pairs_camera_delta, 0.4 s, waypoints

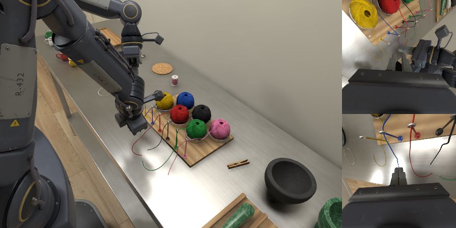R -130 42 769, -14 42 89, 55 78 -29, 0. L -116 -91 764, 6 99 15, 6 15 -99, 15. Camera 609, 3 -73 -68

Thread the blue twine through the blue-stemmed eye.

R: position x=-16 y=+35 z=+10 rotation rx=-8.6 ry=+4.5 rz=-5.3 grip=+24 | L: position x=-19 y=+2 z=+9 rotation rx=+8.8 ry=+29.7 rz=+25.1 grip=+6
